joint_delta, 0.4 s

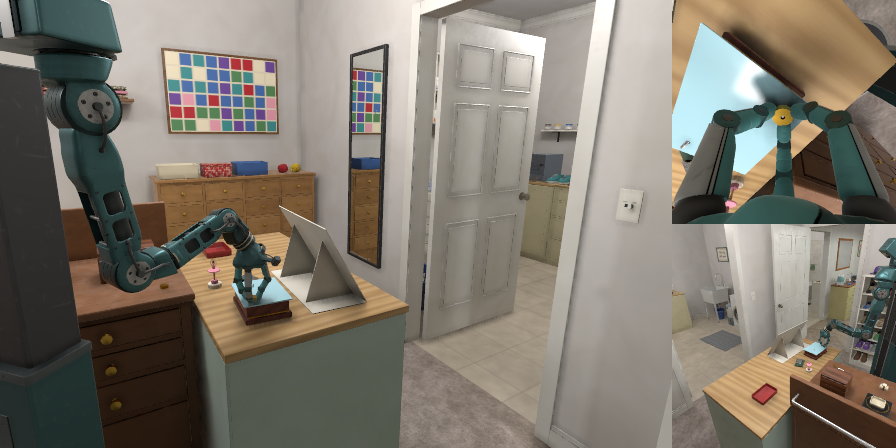R joints 20 2 110 -14 -74 -161, 420 -149 80, -1 0 -100, -77 64 0, 18, tips 0 -19 153, 15 9 152, -14 8 152. Torso joints 813. Base. Camera -525 -694 545, 93 29 -23, 30 -96 1

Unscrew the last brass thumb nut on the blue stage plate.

R507500512526501463482t500512495i490493495m509493494 B500500500
